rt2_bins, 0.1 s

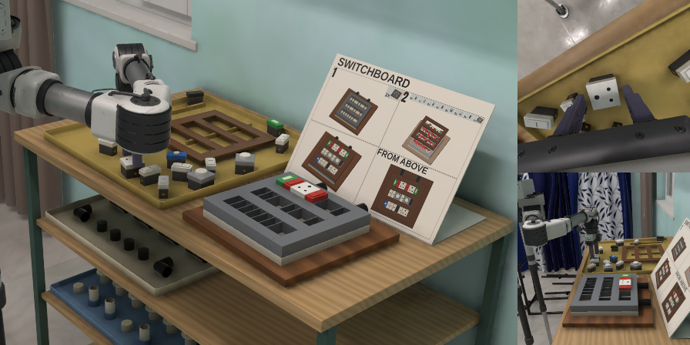R 543 -48 49, 0 0 -100, 32 95 0, 57. Base. Camera -545 -1455 818, 66 62 -41, 70 -71 5

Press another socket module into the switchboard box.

0 128 128 126 128 128 128 123 128 128 128
